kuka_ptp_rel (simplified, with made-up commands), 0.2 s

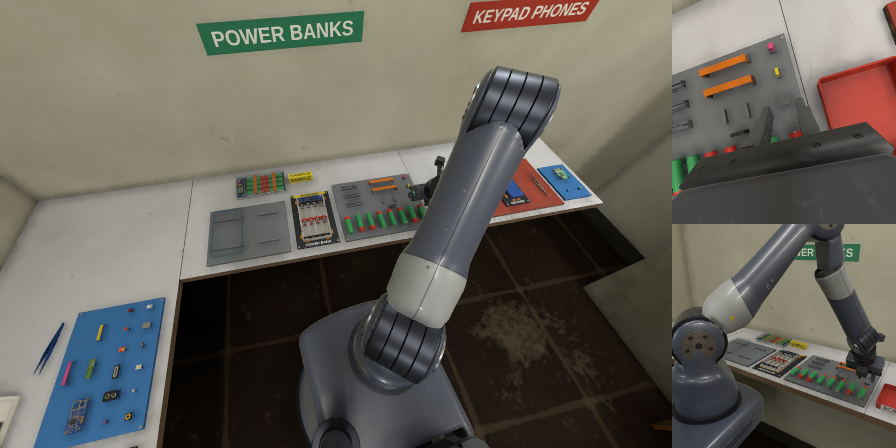R joints 46 53 95 79 22 -112, 486 -319 829, 57 -6 -82, -12 -99 0, 35. Torso joints 512. Base. Camera 8 130 1526, 53 -17 -83, -31 -95 0

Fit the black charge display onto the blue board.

PTP_REL {A1 -1.57, A2 -0.98, A3 1.95, A4 1.31, A5 -1.13, A6 -0.65}
